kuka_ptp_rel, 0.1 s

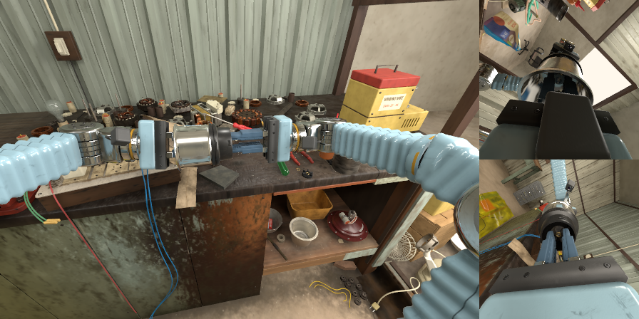R joints 5 5 5 103 71 82 -6, 444 -73 192, 2 100 0, 20 -1 98, 17. L joints 3 9 18 100 65 71 17, 445 -10 191, -4 -99 -10, 46 -11 88, 20. Torso joints 255. Camera 59 -16 416, 81 -15 -57, -18 -98 0

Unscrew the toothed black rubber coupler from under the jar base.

R: PTP_REL {A1 0.13, A2 0.18, A3 0.25, A4 -0.09, A5 0.10, A6 0.04, A7 -11.73}
L: PTP_REL {A1 -0.11, A2 0.36, A3 -0.49, A4 0.09, A5 0.78, A6 1.04, A7 10.94}
L: GRIP(10.8)
